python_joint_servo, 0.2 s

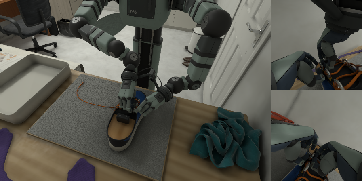R joints 71 6 92 82 28 63 -55, 592 110 104, 36 24 -90, 93 -3 36, 0, tips 15 31 91, 16 44 92, 6 37 58, -8 35 51. L joints 97 23 6 90 -71 36 -53, 593 130 108, 51 -61 -61, -76 3 -65, 8, tips 14 -25 91, 15 -54 92, 5 -37 62, -8 -34 55. Torso joints 742. Base. Camera 939 224 582, -68 -19 -71, -30 95 3
right.servo_j([1.243, 0.100, 1.612, 1.425, 0.490, 1.107, -0.953])
right.gripper.move(0.000)
right.move_thumb(0.015, 0.031, 0.091)
right.move_index(0.016, 0.044, 0.092)
right.move_middle(0.006, 0.037, 0.058)
right.move_ring(-0.008, 0.035, 0.051)
left.servo_j([1.685, 0.401, 0.107, 1.579, -1.239, 0.620, -0.922])
left.gripper.move(0.008)
left.move_thumb(0.014, -0.025, 0.091)
left.move_index(0.015, -0.054, 0.092)
left.move_middle(0.005, -0.037, 0.062)
left.move_ring(-0.008, -0.034, 0.055)
torso.move(0.742)
base.move(0.000, 0.000, 0.000)

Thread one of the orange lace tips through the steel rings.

right.servo_j([1.243, 0.100, 1.611, 1.426, 0.489, 1.107, -0.953])
right.move_thumb(0.015, 0.034, 0.089)
right.move_index(0.017, 0.041, 0.090)
left.gripper.move(0.005)
left.move_thumb(0.014, -0.028, 0.091)
left.move_index(0.015, -0.050, 0.092)
left.move_middle(0.005, -0.037, 0.063)
